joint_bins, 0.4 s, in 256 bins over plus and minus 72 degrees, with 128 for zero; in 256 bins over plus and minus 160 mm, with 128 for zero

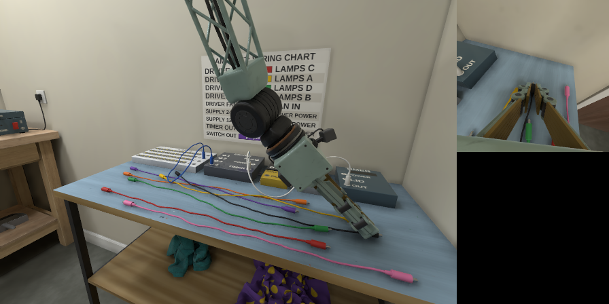R joints 42 54 100 -114 30 -33, 662 -771 873, 11 -71 -70, -99 -16 0, 12. Torso joints 145. Camera 185 -648 1155, 89 36 -29, 38 -92 0

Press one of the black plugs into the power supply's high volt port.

126 124 119 156 127 100 0 128
